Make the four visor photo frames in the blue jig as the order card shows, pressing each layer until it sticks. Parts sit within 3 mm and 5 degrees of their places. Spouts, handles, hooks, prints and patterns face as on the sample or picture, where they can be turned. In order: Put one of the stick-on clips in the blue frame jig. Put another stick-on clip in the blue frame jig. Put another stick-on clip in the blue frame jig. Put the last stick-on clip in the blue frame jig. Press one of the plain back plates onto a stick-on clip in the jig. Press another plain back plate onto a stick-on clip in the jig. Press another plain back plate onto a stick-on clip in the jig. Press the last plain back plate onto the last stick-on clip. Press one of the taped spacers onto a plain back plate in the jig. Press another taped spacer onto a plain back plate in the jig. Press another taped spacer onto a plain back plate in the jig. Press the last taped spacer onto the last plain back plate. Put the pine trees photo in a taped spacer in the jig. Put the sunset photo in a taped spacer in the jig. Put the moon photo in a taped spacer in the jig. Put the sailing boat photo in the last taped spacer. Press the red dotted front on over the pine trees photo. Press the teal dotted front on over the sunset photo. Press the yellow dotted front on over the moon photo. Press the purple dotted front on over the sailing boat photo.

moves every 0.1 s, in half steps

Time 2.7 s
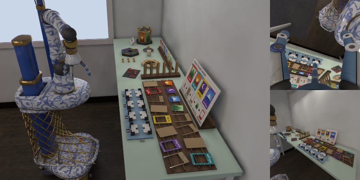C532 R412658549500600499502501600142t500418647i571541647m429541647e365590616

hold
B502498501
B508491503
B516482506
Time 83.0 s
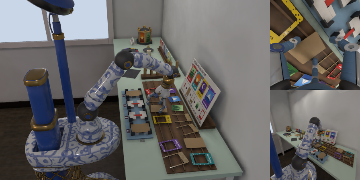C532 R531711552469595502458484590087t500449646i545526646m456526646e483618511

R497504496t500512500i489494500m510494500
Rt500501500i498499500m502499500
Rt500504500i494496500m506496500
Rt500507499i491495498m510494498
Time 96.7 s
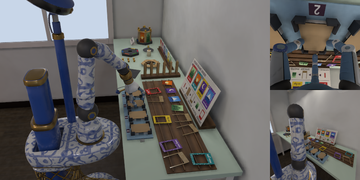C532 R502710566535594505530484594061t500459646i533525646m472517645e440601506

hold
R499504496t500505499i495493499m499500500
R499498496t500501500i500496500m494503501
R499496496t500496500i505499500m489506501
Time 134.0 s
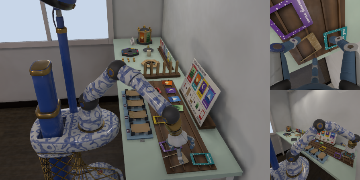C532 R554706451529595510575484436087t500448646i545526647m455526647e476622491

R499512496
R500520498
R500524498
R500520498
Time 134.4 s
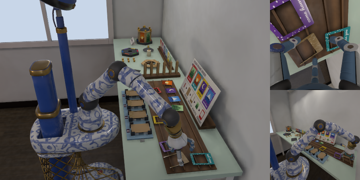C532 R554710451529595510575484436087t500448646i545526647m455526647e477623490

R500514498t500503500i498499500m502499500
R500508498t500509500i493496500m507496500
Rt500512500i490494500m510494500
Rt500511500i490494500m510494500
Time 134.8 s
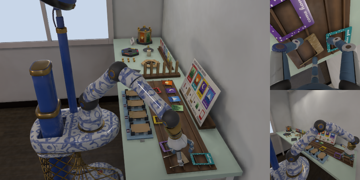C532 R555711451529595510575484436070t500458647i538522647m462522647e477623490

Rt500503500i496498499m504498499
Rt500506499i492496498m509495498
Rt500507499i493496498m509494498
hold
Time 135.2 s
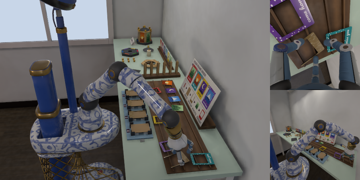C532 R555711451529595510575484436062t500459647i530517645m465524647e477623490

R500494498
R498484498502498500500
R493470506502490500500
R486462513500478500500
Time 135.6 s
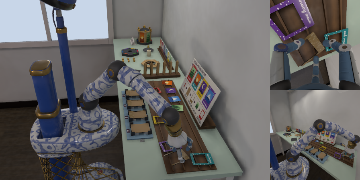C532 R554706452529595512578484440061t500459647i528516645m466524647e476622490

R476466532500460500500
R463478547500440500500
R448492562500420502500
R439498570500408502500
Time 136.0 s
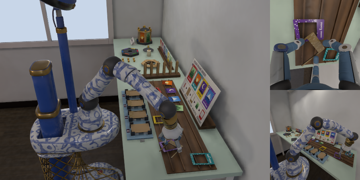C532 R545702464520595523597484481061t500459647i528516645m466524647e471618492

R434502573502402502500
R430502574502398502500
R427502571500398502500
R424502567500396502500
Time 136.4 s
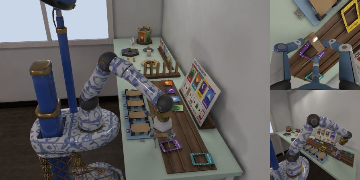C532 R530702479500595530585484550061t500459647i528516645m466524647e465613496

R425502563500396502500
R427502560500398502500
R428502556500398502500
R430502554500398502500
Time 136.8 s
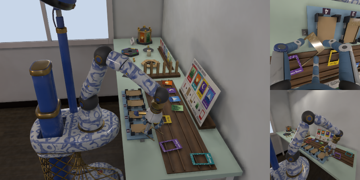C532 R515702491479595522530485594061t500459647i528516645m466524647e460609502

R433504551500398502500
R436504546500400500500
R447504540500412500500
R458504531500428502500
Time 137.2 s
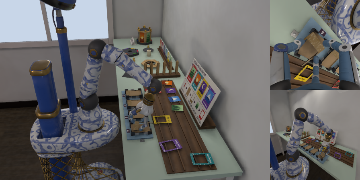C532 R503702501471596503465486593061t500459647i528516645m466524647e451604512

R472508520500450502500
R482514510500470500500
R491514504500486500500
R496510501
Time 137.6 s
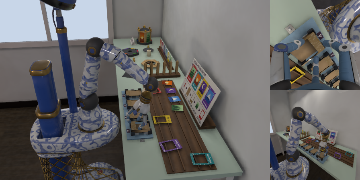C532 R500705503470595497447486584061t500459647i528516645m466524647e448603515

R499506496
R499504496
hold
hold
R500504498
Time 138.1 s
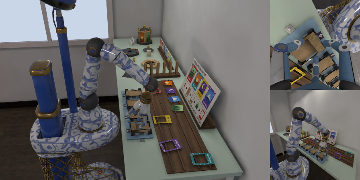C532 R500705503470595497447486584061t500459647i528516645m466524647e449603515

R502508498498502502500
R500514498
R499518496500500502500
R497516496
